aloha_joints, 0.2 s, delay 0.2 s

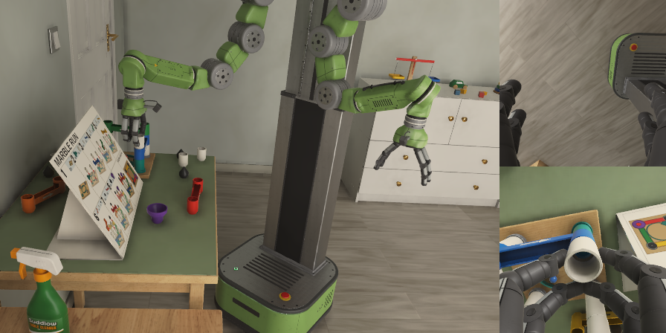R joints 18 9 21 75 132 131 81, 509 -338 128, 1 -1 -100, 84 54 1, 26, tips 17 -20 146, 18 22 146, -18 5 140, -18 -4 140. L joints 81 -37 43 105 59 -147 68, 122 446 164, 0 0 -100, 0 -100 0, 126, tips 18 74 147, 18 -74 147, -18 -74 147, -18 74 147. Torso joints 794. Base. Camera 1406 772 688, -75 -52 -41, -60 79 9
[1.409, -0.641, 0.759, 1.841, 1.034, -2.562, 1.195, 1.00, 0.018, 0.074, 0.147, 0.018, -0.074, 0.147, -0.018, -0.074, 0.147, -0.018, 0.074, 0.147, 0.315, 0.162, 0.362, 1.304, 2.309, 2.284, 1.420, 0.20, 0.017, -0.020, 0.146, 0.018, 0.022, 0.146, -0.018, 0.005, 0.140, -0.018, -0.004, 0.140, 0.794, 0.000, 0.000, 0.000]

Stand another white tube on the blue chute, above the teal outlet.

[1.404, -0.642, 0.761, 1.841, 1.033, -2.563, 1.200, 1.00, 0.018, 0.074, 0.147, 0.018, -0.074, 0.147, -0.018, -0.074, 0.147, -0.018, 0.074, 0.147, 0.314, 0.169, 0.335, 1.295, 2.340, 2.236, 1.452, 0.09, 0.018, 0.013, 0.129, 0.019, -0.023, 0.120, -0.018, -0.020, 0.124, -0.018, 0.022, 0.122, 0.794, 0.000, 0.000, 0.000]
